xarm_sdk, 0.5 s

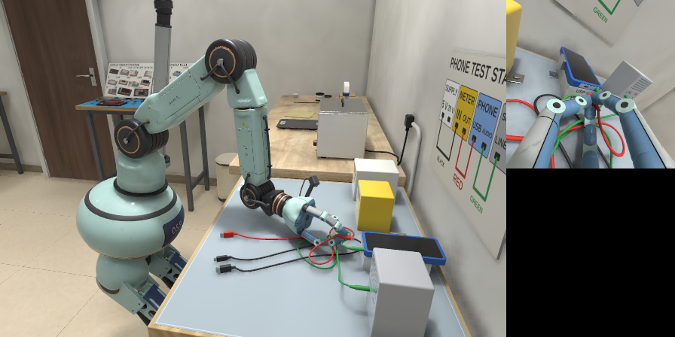R 553 -189 54, 88 -47 -12, -46 -88 5, 0, tips 0 -6 145, 9 4 146, -8 4 145. Base. Camera 510 -870 489, -21 90 -38, 97 22 -2
arm.set_servo_cartesian([553.2, -188.8, 54.2, 156.0, -82.7, -3.8])
arm.set_gripper_position(1)
arm.move_thumb(0.0, -5.6, 144.9)
arm.move_index(8.8, 3.6, 146.4)
arm.move_middle(-8.4, 3.8, 145.5)
base.move(0.0, 0.0, 0.0)

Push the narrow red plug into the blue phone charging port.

arm.set_servo_cartesian([560.2, -191.5, 51.1, 156.6, -83.5, -4.7])
arm.set_gripper_position(3)
arm.move_thumb(0.0, 3.4, 138.9)
arm.move_index(-8.2, -4.4, 135.4)
arm.move_middle(6.6, -4.1, 135.5)
base.move(0.1, 0.0, 0.0)
